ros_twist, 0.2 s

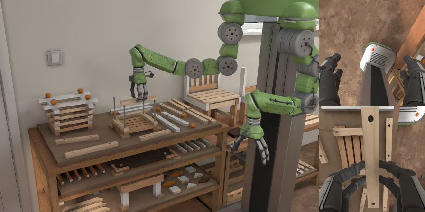R 490 -435 230, 0 0 -100, -1 100 0, 22, tips 18 -18 146, 18 19 146, -18 20 145, -18 -18 146. L 265 190 110, 0 0 -100, 34 -94 0, 126, tips 18 74 147, 18 -74 147, -18 -74 147, -18 74 147. Base. Camera 1238 1080 770, -47 -82 -33, -87 50 1

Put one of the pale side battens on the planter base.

right_twist: {linear: {x: 0.000, y: -0.003, z: -0.025}, angular: {x: -0.03, y: 0.03, z: 0.00}}
right_gripper: {position: 0.007}
right_thumb: {thumb_x: 0.000, thumb_y: 0.000, thumb_z: 0.000}
right_index: {index_x: 0.000, index_y: 0.000, index_z: 0.000}
right_middle: {middle_x: 0.000, middle_y: 0.000, middle_z: 0.000}
right_ring: {ring_x: 0.000, ring_y: 0.000, ring_z: 0.000}
left_twist: {linear: {x: 0.002, y: 0.000, z: -0.001}, angular: {x: 0.00, y: 0.00, z: 0.00}}
left_gripper: {position: 0.126}
left_thumb: {thumb_x: 0.000, thumb_y: 0.000, thumb_z: 0.000}
left_index: {index_x: 0.000, index_y: 0.000, index_z: 0.000}
left_middle: {middle_x: 0.000, middle_y: 0.000, middle_z: 0.000}
left_ring: {ring_x: 0.000, ring_y: 0.000, ring_z: 0.000}
cmd_vel: {linear: {x: 0.000, y: 0.000}, angular: {z: 0.00}}
